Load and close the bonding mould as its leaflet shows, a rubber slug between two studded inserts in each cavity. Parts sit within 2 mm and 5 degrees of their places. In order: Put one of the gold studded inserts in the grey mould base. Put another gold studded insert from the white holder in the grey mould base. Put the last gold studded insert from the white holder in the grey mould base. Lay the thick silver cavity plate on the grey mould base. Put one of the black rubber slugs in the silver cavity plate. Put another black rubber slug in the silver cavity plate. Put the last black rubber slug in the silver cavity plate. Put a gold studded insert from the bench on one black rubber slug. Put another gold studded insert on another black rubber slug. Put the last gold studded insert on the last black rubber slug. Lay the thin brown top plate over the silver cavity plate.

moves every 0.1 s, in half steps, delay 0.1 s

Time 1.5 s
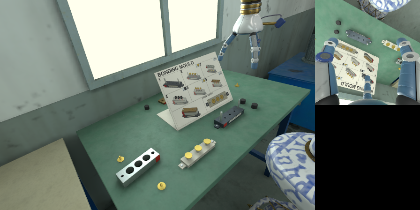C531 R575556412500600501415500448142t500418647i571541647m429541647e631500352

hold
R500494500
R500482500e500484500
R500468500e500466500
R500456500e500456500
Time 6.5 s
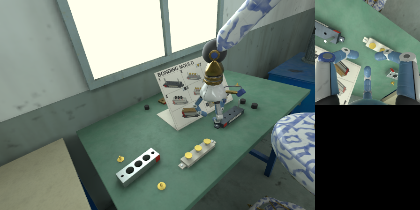C531 R541605388501600500419501441041t500469633i524514632m476514632e599486370

R482558486t500499500i501500500m499500500
R487552490t500503499i498498499m502498499
R491546495t500499500i504502502m495502502
R495536497
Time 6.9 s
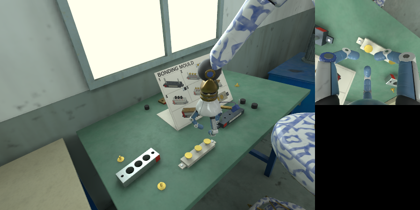C531 R537618385500600500420500440037t500472632i522512631m478512631e589492373

R498530497500498500500i503502501m497502501
R499522498
R500514500
R501506502
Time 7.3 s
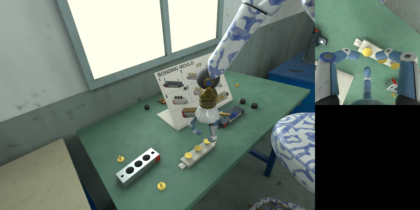C531 R536624384501600500420500439042t500471633i525514632m475514632e584496375

R501504502
R500502500
hold
hold
hold
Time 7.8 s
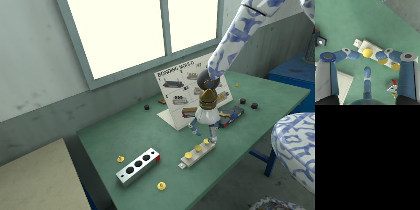C531 R536625384500600500420500439042t500471633i525514632m475514632e584497375

hold
R502514499
R500528497
R500532497
R499526498
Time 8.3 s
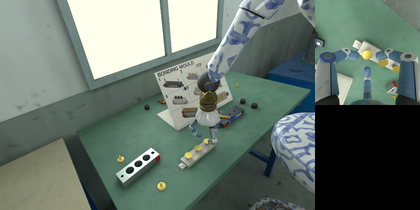C531 R536628384501600500421500439042t500471633i525514632m475514633e582498375

R500518500
R500510500
hold
hold
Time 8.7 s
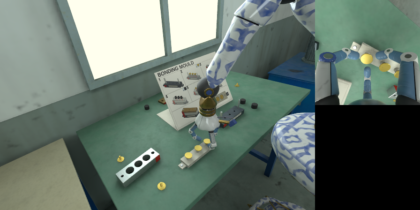C531 R536632384500600500420500439042t500471633i525514632m475514633e579501376

hold
Rt500506500i496498500m504498500
hold
Rt500505500i496498500m504498500
Rt500503500i496498500m504498500
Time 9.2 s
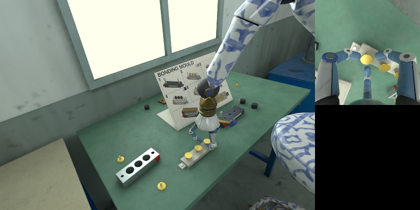C531 R536632384500600500420500439036t500475633i523513633m477513633e579501376

Rt500502500i496498500m504498500
Rt500503500i496497500m504498500
Rt500498500i496497500m504497500
Ri496497500m504497500
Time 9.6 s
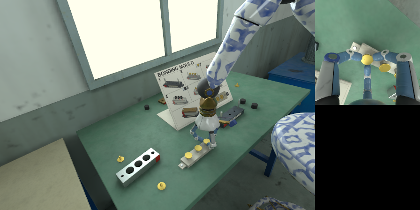C531 R536632384500600500420500439027t500478633i518511633m482511633e579501376

Ri498499500m499500500
Rt500504498i496499497m504498497
Rt500505498i496498497
Rm505498498
